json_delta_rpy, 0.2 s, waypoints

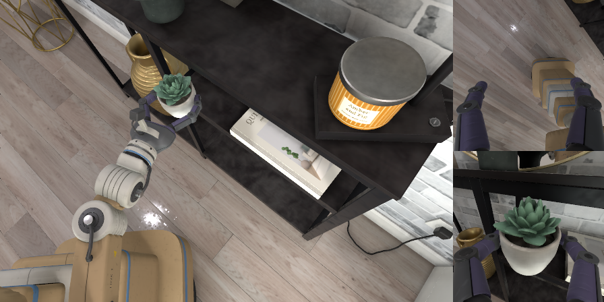R 461 -378 738, 90 -41 -17, -41 -91 0, 74, tips 0 -44 146, 0 47 147. L 459 280 1013, -3 0 -100, 0 -100 0, 126, tips 0 75 146, 0 -74 147. Camera 95 -514 1253, 39 6 -92, -7 -99 -10

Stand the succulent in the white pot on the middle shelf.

{"right": {"position": {"x": 14.1, "y": -6.3, "z": -42.7}, "rotation": {"roll": 0.2, "pitch": 0.2, "yaw": 0.2}, "grip": 0.47, "thumb": {"thumb_x": 0.0, "thumb_y": 17.3, "thumb_z": -1.9}, "index": {"index_x": 0.0, "index_y": -27.9, "index_z": -3.9}}, "left": {"position": {"x": 0.0, "y": 0.0, "z": -0.1}}}
